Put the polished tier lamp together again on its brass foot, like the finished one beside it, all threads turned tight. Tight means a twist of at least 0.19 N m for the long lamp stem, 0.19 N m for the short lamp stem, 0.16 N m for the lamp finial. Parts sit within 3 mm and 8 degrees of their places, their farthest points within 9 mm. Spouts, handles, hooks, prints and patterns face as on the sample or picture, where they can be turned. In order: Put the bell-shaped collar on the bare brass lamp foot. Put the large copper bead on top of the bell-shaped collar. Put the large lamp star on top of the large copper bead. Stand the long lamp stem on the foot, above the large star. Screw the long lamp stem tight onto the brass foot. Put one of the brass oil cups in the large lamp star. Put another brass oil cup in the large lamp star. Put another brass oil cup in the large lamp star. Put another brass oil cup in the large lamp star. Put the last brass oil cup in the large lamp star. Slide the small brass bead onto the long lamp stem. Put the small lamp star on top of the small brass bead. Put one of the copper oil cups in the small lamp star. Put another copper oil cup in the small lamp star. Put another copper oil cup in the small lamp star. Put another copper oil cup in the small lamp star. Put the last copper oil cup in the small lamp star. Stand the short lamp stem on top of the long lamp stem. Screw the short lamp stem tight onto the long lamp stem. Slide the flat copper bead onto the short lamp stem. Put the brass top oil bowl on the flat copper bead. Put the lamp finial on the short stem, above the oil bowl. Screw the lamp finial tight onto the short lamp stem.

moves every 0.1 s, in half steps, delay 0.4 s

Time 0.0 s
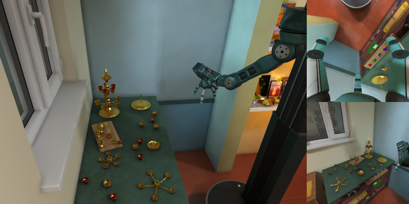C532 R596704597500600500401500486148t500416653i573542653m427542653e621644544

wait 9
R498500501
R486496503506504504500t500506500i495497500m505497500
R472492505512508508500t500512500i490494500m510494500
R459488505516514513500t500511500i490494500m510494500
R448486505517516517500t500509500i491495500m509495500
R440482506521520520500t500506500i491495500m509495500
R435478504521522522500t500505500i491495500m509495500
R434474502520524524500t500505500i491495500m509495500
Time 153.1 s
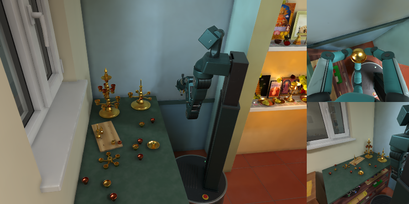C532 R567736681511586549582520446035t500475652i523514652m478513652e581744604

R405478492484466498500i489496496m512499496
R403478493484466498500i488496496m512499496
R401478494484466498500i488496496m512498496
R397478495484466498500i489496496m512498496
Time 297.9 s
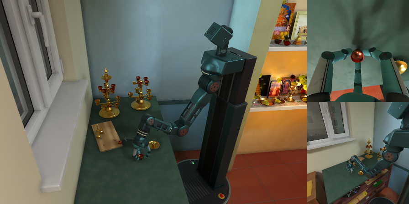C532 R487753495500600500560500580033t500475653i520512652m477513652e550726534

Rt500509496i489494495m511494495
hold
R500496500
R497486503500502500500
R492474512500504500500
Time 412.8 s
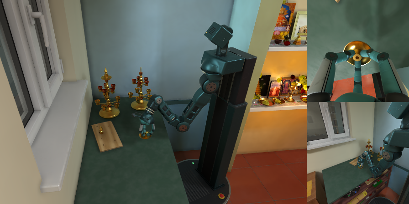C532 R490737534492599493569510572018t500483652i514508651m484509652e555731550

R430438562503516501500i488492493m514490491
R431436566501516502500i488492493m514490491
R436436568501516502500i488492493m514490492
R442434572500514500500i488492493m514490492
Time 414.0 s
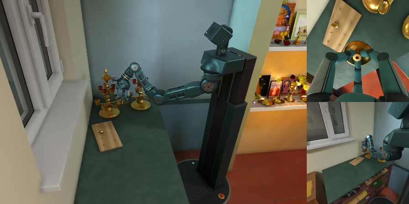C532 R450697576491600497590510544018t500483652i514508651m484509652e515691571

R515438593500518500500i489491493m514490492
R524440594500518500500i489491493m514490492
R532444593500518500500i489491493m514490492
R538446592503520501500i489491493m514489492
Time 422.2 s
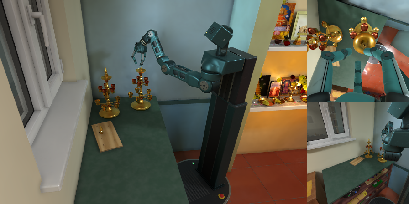C532 R475660647490599501599510490035t500474652i523513652m477513652e529653613

R445546414499490503500
R445550414500490504500
R446552416500488504500
R446554416499490503500
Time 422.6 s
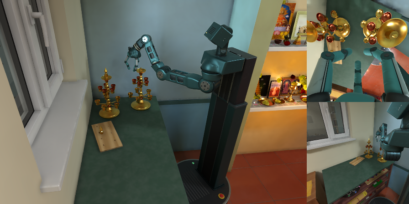C532 R463666629488599501599512499036t500474652i523513652m477513652e521661603

R448554417499490503500
R448556417500490504500
R447558420500492504500
R447560420499492503500
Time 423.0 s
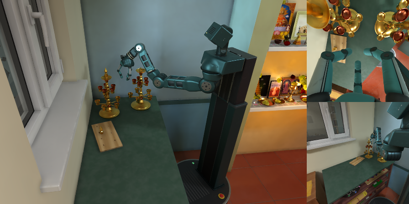C532 R452676611485599499599515506036t500474652i523513652m477513652e516671592

R449560419499492503500
R450560421498492505500
R450562421498494505500
R451564423500494504500
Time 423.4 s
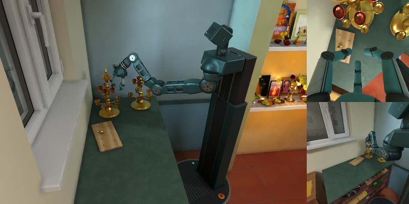C532 R440688593483599498598517513036t500474652i523513652m477513652e513679580

R451564423499494503500
R452564426497494503500
R455562429498496505500
R462558440
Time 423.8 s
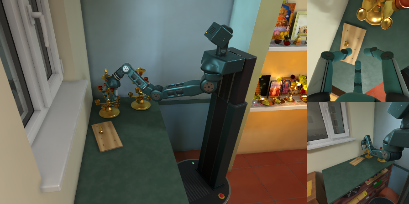C532 R430700576481598496597519518036t500474652i523513652m477513652e511683570

R468550452499498503500
R480536471
R490526485499500503500
R495512493
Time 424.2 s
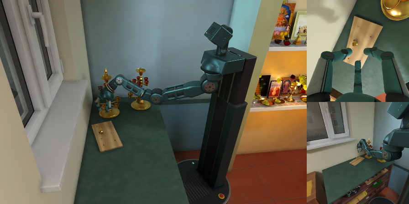C532 R420714561480598494595521521036t500474652i523513652m477513652e510684561

hold
hold
hold
R500502500
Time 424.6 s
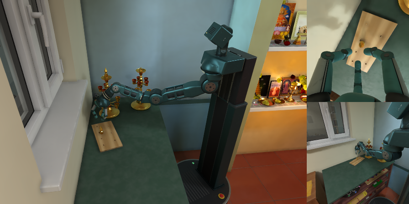C532 R415723553479598493595522522036t500474652i523513652m477513652e509682557

R500510500e500512500
R500526500e500528500
R500540500e500542500
R500544500e500544500
R500536500e500538500
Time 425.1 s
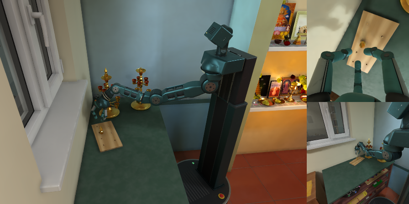C532 R415723553478597493595523522036t500474652i523513652m477513652e509683557

R500520500e502522499
hold
hold
hold
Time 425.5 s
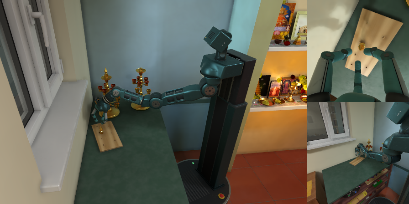C532 R415731553479597493595523522036t500474652i523513652m477513652e509690557

hold
R502516499
R501530497
R501548497
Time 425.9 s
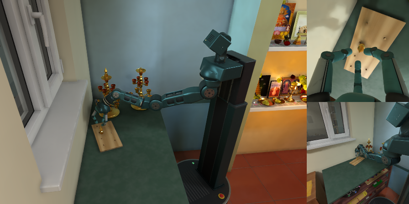C532 R415733553478597493595523522036t500474652i523513652m477513652e509693557

R499554498
R500554500
R500546500t500503500i499499500m502499500
R500538500t500505500i497498500m504498500
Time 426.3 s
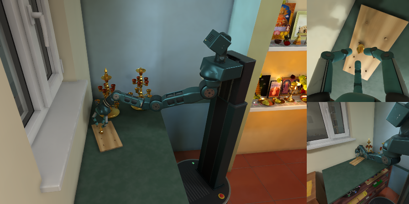C532 R415737553479597493595523522036t500474652i523513652m477513652e509694557

R500528500t500505500
Rt500505500i497498500m504498500
R502504499t500505500i497498500m504498500
Rt500505500i497498500m504498500
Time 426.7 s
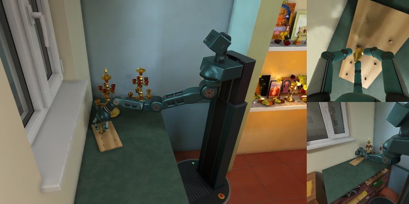C532 R415748553479597493595522522034t500475653i522513652m478513652e510695556

R500500500t500505500i497498500m504498500
Rt500499500i496498500m504498500
Rt500499500m504498500
Rt500502499i499500500m501499499
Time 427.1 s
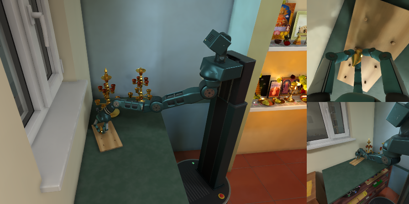C532 R415751553478597493595523522023t500482653i519511652m483510652e510696556

Rt500508497i496498498m504497497
R500498500t500509497i494496497m506496497
R500484500m506496497
R503470503502498499500t500503499i494496497
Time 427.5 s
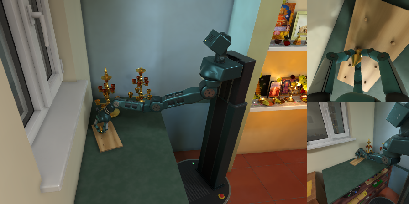C532 R415751553478597493595523522019t500482653i516509653m485508653e510696556

R515460516502496499500t500503499m506496497
R533456534502496499500t500504498i494496497m507496496
R552458555501496497500t500505498i493496496m508495496
R562464566503494497500t500505497i492495495m509495495
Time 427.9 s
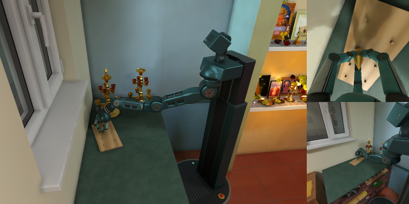C532 R415749553479597493595522522012t500489651i514508652m487507652e510696556

R560474565t500506497i491495495m510494494
R551484553501496497500t500506497i490494495m511494494
R536496537
R521504522501498497500
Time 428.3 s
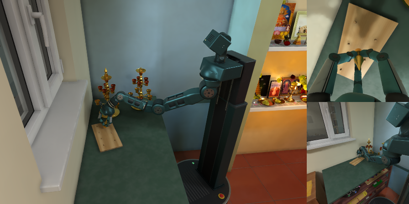C532 R423740561480598494594521525011t500489651i514508651m487507652e514703560

R511506511i490494494
R501500504
hold
hold
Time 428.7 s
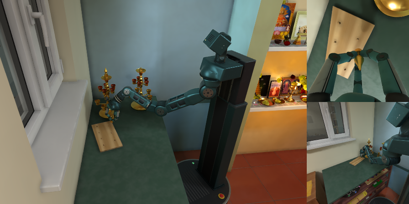C532 R432738571481598494594520528011t500489651i514508652m487507652e519710566

hold
R500490500e499492498
R500480500e500480500
R500466500e500468500
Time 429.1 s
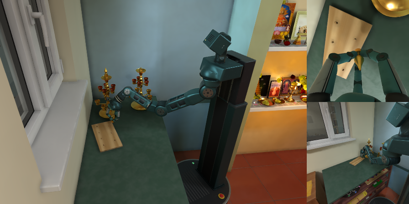C532 R433739572482598495594519528011t500489651i514508652m487507652e520710567

R502456499e500460500
R502446499e497454499
R502446499e497452499
R500450500e498452501
R500454500e500454500
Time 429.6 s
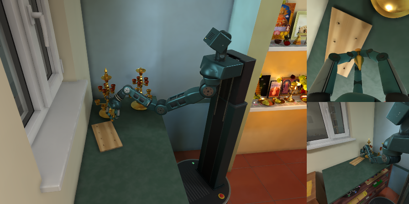C532 R433735572482598495594519528011t500489651i514508652m487507652e520707567

R500452500e498454501
R502456499e500458500
R502458499e500458500
R502460499e500458500
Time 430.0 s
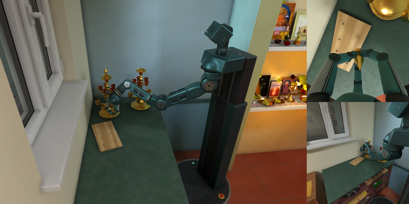C532 R433724572482598495594519528011t500489651i514508652m487507652e519697567

R500454500e500456500
R500454500e498456501
R500456500e500456500
R502456499e500456500
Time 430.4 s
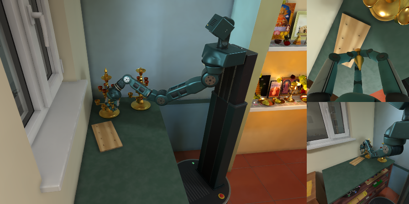C532 R433715572482598495594519528011t500489651i514508652m487507652e519688567

R502458499e500456500
R500464500e502460499
R500478500e502470499
hold
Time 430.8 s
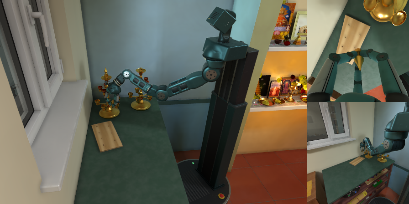C532 R433706572482598495594519528011t500489651i514508652m487507652e519679567

hold
hold
hold
hold
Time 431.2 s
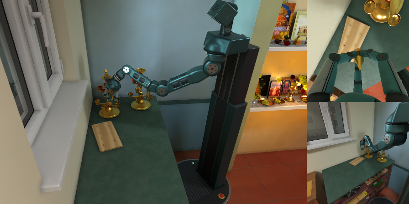C532 R433699572482598495594519528011t500489651i514508652m487507652e520671567

R509482512502498499500
R516468526502494499500
R528456549503492497500
R540450568502490495500
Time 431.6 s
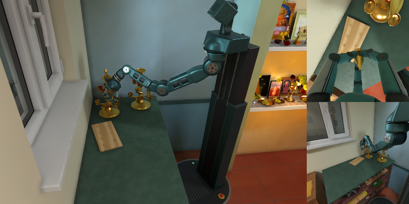C532 R433699572482598495594519528011t500489651i514508652m487507652e520670567

R546444581502490495500
R551444585502490495500
R551448587504490494500
R550448590504490494500
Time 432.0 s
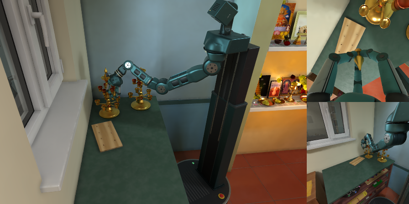C532 R437692579483599496593517532011t500489651i514508652m487507652e520669570

R552450589504492494500
R553450591502492495500
R552450589502492493500
R553450591502492493500
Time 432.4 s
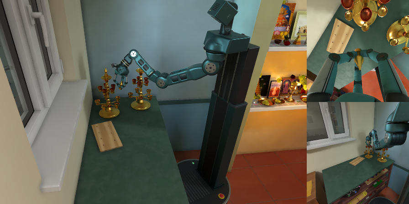C532 R447681597487599497591513540011t500489651i514508652m487507652e520664581

R552452589503492492500
R553454591503492492500
R553456591502492495500
R553456591502492495500
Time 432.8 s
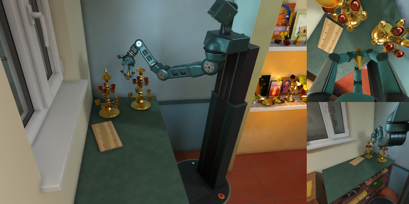C532 R458671616491600498589509545011t500489651i514508652m487507652e523656594

R551460587502494495500
R548466580502494495500
R537480563500494496500
R526494546500496496500
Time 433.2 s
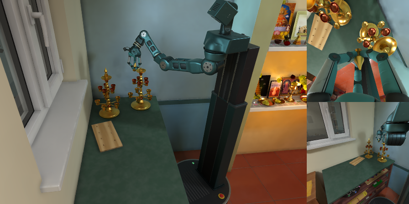C532 R469662636496600499586504551011t500489651i514508652m487507652e527643606

R513512523
R505520507
R500516500
hold
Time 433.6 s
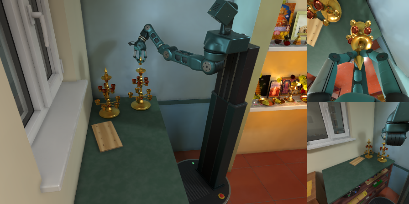C532 R478657651499600500584501554011t500489651i514508652m487507652e532628615

hold
hold
hold
hold
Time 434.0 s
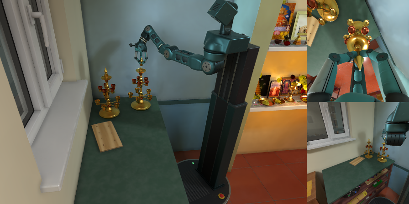C532 R479660653500600500584500555011t500489651i514508652m487507652e533627617

R497504499500500496500
R495508498503500490500
R494510496502500489500
R496510495502500489500
R499508496
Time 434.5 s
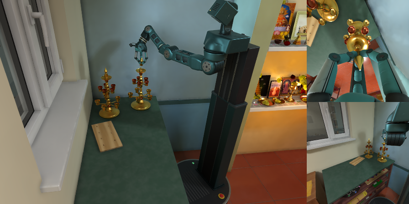C532 R479660653500600500584500555011t500489651i514508652m487507652e533628617

R499506498
R502508499
R502508499
R502508499
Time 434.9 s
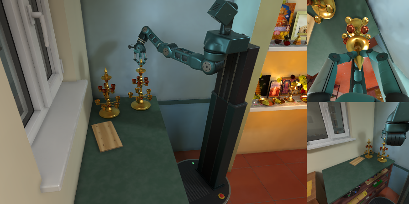C532 R478663653508600501584493554011t500489651i514508652m487507652e531622615

R500508500
hold
R502500499
R502498499
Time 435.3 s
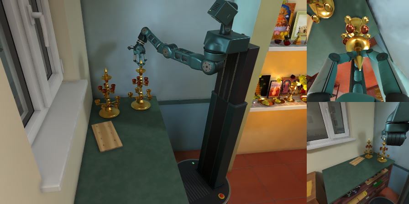C532 R478664653508600502583492554011t500489651i514508652m487507652e531624615

hold
hold
hold
hold
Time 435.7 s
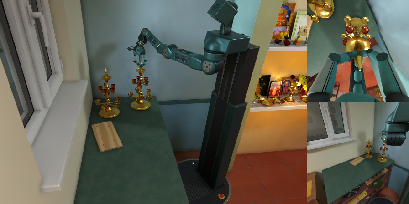C532 R478666653509600502583492554011t500489651i514508652m487507652e531625615

R504498499
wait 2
R507498502499500509500
R510498503498506518500
R508498503499540513500
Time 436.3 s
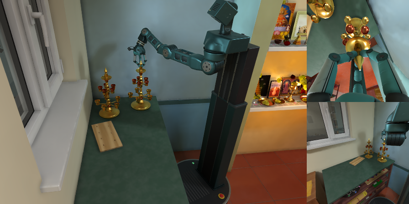C532 R478666653508600502583492555011t500489651i514508652m487507652e531625615

R508500503500576504500t500506497i491495495m510494495
R505500502500596500500
R504500500500600500500
R504500500500602500500
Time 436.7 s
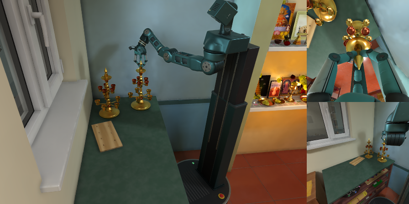C532 R478666653501600501586499551011t500489651i514508651m488507652e533632616

R504502500501596502500t500507497i493496497m509495495
R504502500501560502500t500501498i497499498m504498497
Rt500492500i506503500m495503499
R503502501501500497500t500486501i511506502m489507501
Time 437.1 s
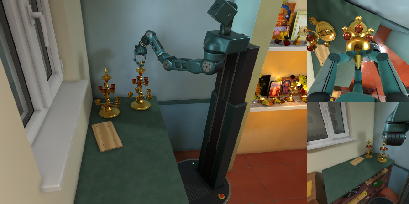C532 R479666653500600500599500486011t500488652i513507651m488507652e533645612

R503504501t500485501i512507502m487507501
R500510500500498500500t500490501i508505502
R499516498500492500500t500499500i501501501m499501500
R499514498500456500500t500503500
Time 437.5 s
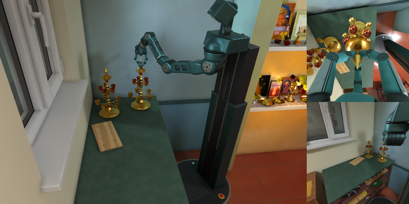C532 R479666653500600500588500453016t500483651i514508650m487508651e531649609

R500506500500416500500
R501500502500396500500
R501498502498394501500t500502500i497499500m501499500
R500498500498402501500t500505500i495497500m506497500
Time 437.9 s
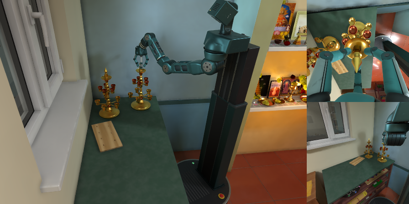C532 R479668653500600500591500459038t500472652i523513653m477513652e532651609

R500498500499412503500m503498500
R500500500501432502500t500505500i495497500m504498500
R500500500t500499500i496497500m504498500
R500498500500510500500t500499500
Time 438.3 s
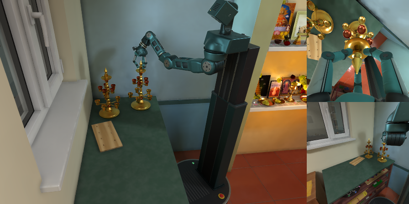C532 R479669653501600500595499530032t500476652i521512653m479512652e534643614

R502500499500552500500t500502499i498499499m501500500
R500500500500578500500t500507498i494496497m504498498
R499500498500594500500
R500500500500602500500t500505498i495497497
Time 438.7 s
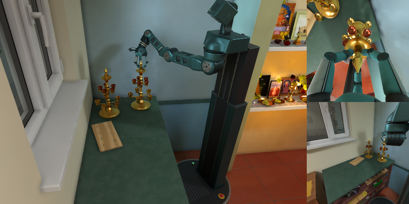C532 R479668653500600500578500563024t500478653i517510653m483510652e534631616

R502500499500608500500t500501499i499499499m501499499
R502500499500604500500t500498500i501500500m499500500
R500500500500568500500t500498500i502501500m499501500
R500500500502518499500t500497500i502501500m498501500
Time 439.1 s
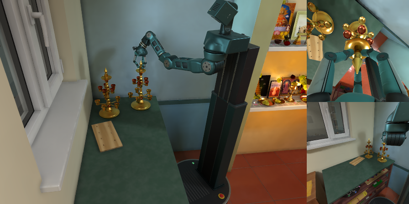C532 R479668653500600500599500510022t500479653i516509653m484509652e534643614

R500500500502460499500t500497500i503502500m498501500
R500502500500418500500t500496500i504502500m497502500
R501500502500396500500t500499500i505503500m497502500
R502500499500392500500t500503500i497498500m502499500
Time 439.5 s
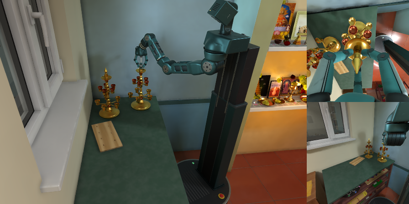C532 R479668653500600500588500453025t500477653i517510653m482510652e532651609

R500498500498400501500t500505500m504498500
R500498500498410501500t500505500
R500498500498430501500t500505500i496498500m504497500
R500500500501464502500t500502499i497498499m502499499
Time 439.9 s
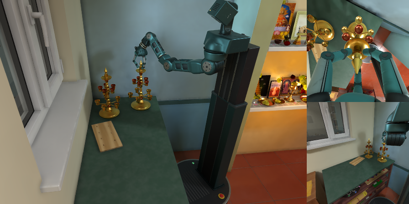C532 R479669654500600501599500510033t500474653i521512653m479512652e534647612

R500500500500506500500t500504498i493496497m506497497
R500500500500548500500t500508496i489494494m510495495
R500500500500576500500i489494494m510494495
R500500500500592500500t500507497i492495495m508496496
